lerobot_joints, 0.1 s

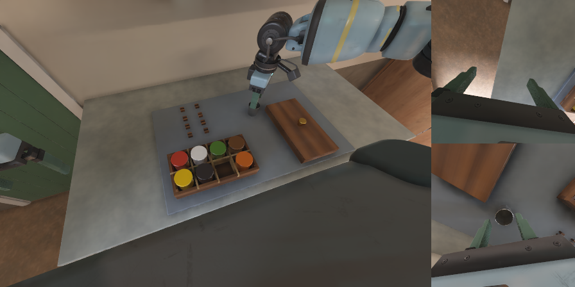R joints 134 48 -111 93 -82 78 -1, 555 -297 80, -1 -1 -100, -70 71 0, 53. L joints -3 134 20 116 116 -56 39, 455 337 119, -1 0 -100, 0 -100 0, 110. Torso joints 337. Base. Head -19 58. Camera 202 -22 463, 50 -17 -85, -32 -95 0
{"right_j1.pos": 134.1, "right_j2.pos": 47.9, "right_j3.pos": -111.2, "right_j4.pos": 93.4, "right_j5.pos": -82.3, "right_j6.pos": 78.1, "right_j7.pos": -1.3, "right_grip.pos": 48, "left_j1.pos": -3.5, "left_j2.pos": 134.4, "left_j3.pos": 19.8, "left_j4.pos": 116.0, "left_j5.pos": 116.3, "left_j6.pos": -56.2, "left_j7.pos": 39.3, "left_grip.pos": 100, "t1.pos": 337.2, "forward.pos": 0.0, "left.pos": 0.0, "turn_left.pos": 0.0, "pan.pos": -18.9, "tilt.pos": 58.2}

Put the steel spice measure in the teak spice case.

{"right_j1.pos": 133.2, "right_j2.pos": 47.6, "right_j3.pos": -111.4, "right_j4.pos": 93.5, "right_j5.pos": -83.0, "right_j6.pos": 77.2, "right_j7.pos": -0.7, "right_grip.pos": 48, "left_j1.pos": -3.5, "left_j2.pos": 134.4, "left_j3.pos": 19.8, "left_j4.pos": 116.0, "left_j5.pos": 116.3, "left_j6.pos": -56.2, "left_j7.pos": 39.3, "left_grip.pos": 100, "t1.pos": 337.2, "forward.pos": -0.1, "left.pos": -0.2, "turn_left.pos": 0.0, "pan.pos": -18.9, "tilt.pos": 58.1}
